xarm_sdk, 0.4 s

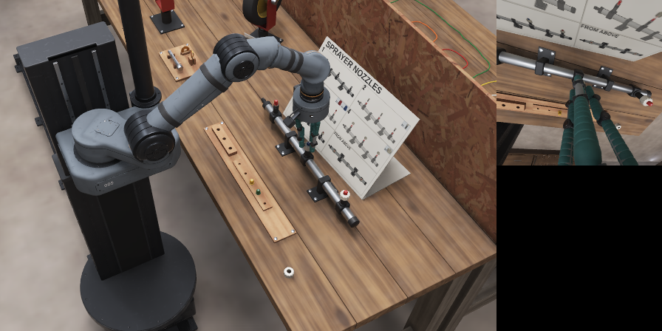R 216 557 120, 1 4 -100, 50 86 4, 25. Base. Camera 1163 -137 1426, -56 29 -77, 46 89 0
arm.set_servo_cartesian([216.3, 556.7, 120.1, 177.6, -0.4, 149.8])
arm.set_gripper_position(168)
base.move(0.0, 0.0, 0.0)

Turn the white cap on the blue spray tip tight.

arm.set_servo_cartesian([216.2, 556.7, 120.0, 178.9, -2.5, 102.1])
arm.set_gripper_position(130)
